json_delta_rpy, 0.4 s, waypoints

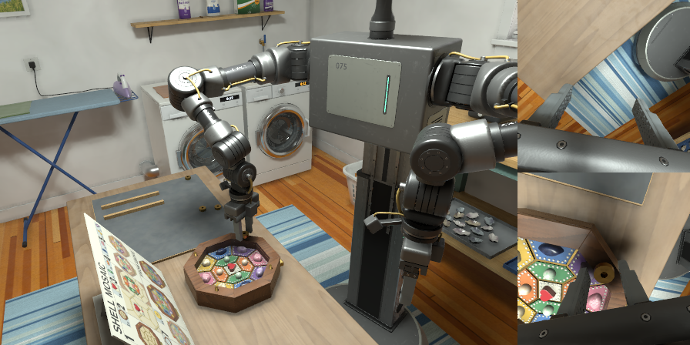R 414 -194 76, 0 0 -100, -99 -16 -1, 38. L 430 317 214, 1 -3 -100, -93 -36 0, 80. Base. Camera 1020 529 763, -61 -65 -46, -71 70 -5

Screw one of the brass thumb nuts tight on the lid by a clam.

{"right": {"position": {"x": -0.2, "y": 0.3, "z": 0.1}, "rotation": {"roll": -0.4, "pitch": 0.3, "yaw": 51.3}, "grip": 0.00}, "left": {"position": {"x": -0.1, "y": 0.2, "z": -0.1}}}
